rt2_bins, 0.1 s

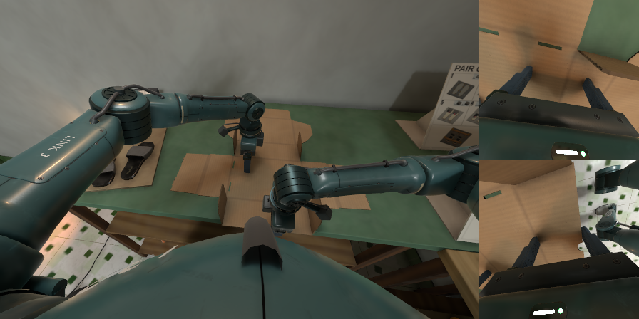R 327 -78 11, 16 -2 -99, -99 3 -16, 81. L 540 13 15, 0 0 -100, 100 -3 0, 99. Base. Head 5 48. Camera 106 7 487, 67 6 -74, 9 -100 0

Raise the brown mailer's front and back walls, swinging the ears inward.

0 129 128 132 128 128 128 70 128 128 128 128 128 128 23 128 128 128 128 128
